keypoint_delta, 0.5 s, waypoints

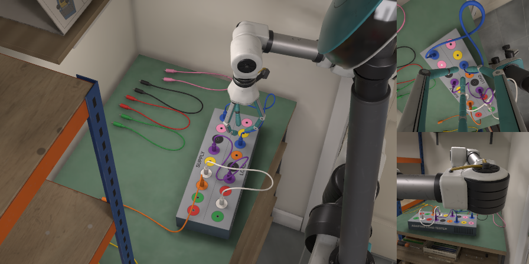R 111 1355 1058, 0 100 0, 22 0 -98, 24, tips 0 -19 199, 16 9 199, -16 9 199. Base. Camera 1486, -1 79 61, 100 1 0

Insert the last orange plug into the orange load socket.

R401445453485499505501501500t500499500i501501500m498501500 B500500500
